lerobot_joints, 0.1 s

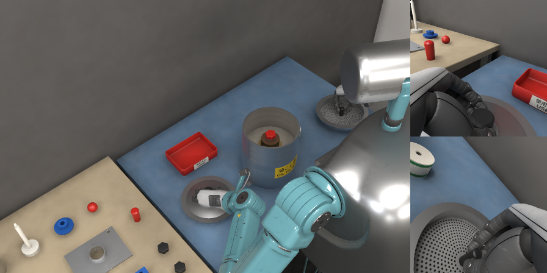R joints 12 59 -21 107 47 -49 14, 463 -355 39, 0 0 -100, 97 26 0, 7, tips 15 35 124, 22 60 125, 4 55 125. L joints 6 40 -40 122 -25 -72 134, 456 236 48, 62 -35 -71, -49 -87 0, 23, tips 15 -28 124, 21 -67 125, 4 -66 124. Torso joints 295. Base. Camera -305 686 1283, 58 -34 -74, -57 -82 -6
{"right_j1.pos": 11.9, "right_j2.pos": 59.1, "right_j3.pos": -21.2, "right_j4.pos": 107.1, "right_j5.pos": 47.3, "right_j6.pos": -49.2, "right_j7.pos": 14.2, "right_grip.pos": 7, "right_thumb_x.pos": 15.5, "right_thumb_y.pos": 35.3, "right_thumb_z.pos": 124.0, "right_index_x.pos": 21.7, "right_index_y.pos": 60.0, "right_index_z.pos": 125.2, "right_middle_x.pos": 3.7, "right_middle_y.pos": 54.9, "right_middle_z.pos": 124.8, "left_j1.pos": 6.0, "left_j2.pos": 40.0, "left_j3.pos": -40.0, "left_j4.pos": 121.9, "left_j5.pos": -24.7, "left_j6.pos": -72.1, "left_j7.pos": 133.8, "left_grip.pos": 24, "left_thumb_x.pos": 14.7, "left_thumb_y.pos": -27.7, "left_thumb_z.pos": 123.9, "left_index_x.pos": 20.8, "left_index_y.pos": -66.7, "left_index_z.pos": 125.1, "left_middle_x.pos": 3.5, "left_middle_y.pos": -65.7, "left_middle_z.pos": 124.5, "t1.pos": 295.5, "forward.pos": 0.0, "left.pos": 0.0, "turn_left.pos": 0.0}

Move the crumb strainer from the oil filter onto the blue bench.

{"right_j1.pos": 11.8, "right_j2.pos": 58.4, "right_j3.pos": -21.6, "right_j4.pos": 106.2, "right_j5.pos": 46.7, "right_j6.pos": -48.5, "right_j7.pos": 13.9, "right_grip.pos": 0, "right_thumb_x.pos": 16.5, "right_thumb_y.pos": 46.3, "right_thumb_z.pos": 120.6, "right_index_x.pos": 20.9, "right_index_y.pos": 51.5, "right_index_z.pos": 122.2, "right_middle_x.pos": 3.9, "right_middle_y.pos": 52.3, "right_middle_z.pos": 123.7, "left_j1.pos": 6.0, "left_j2.pos": 40.0, "left_j3.pos": -40.0, "left_j4.pos": 121.9, "left_j5.pos": -24.7, "left_j6.pos": -72.1, "left_j7.pos": 133.8, "left_grip.pos": 9, "left_thumb_x.pos": 17.4, "left_thumb_y.pos": -51.5, "left_thumb_z.pos": 115.9, "left_index_x.pos": 20.4, "left_index_y.pos": -51.1, "left_index_z.pos": 120.9, "left_middle_x.pos": 4.1, "left_middle_y.pos": -58.2, "left_middle_z.pos": 121.8, "t1.pos": 295.5, "forward.pos": 0.0, "left.pos": 0.0, "turn_left.pos": 0.0}
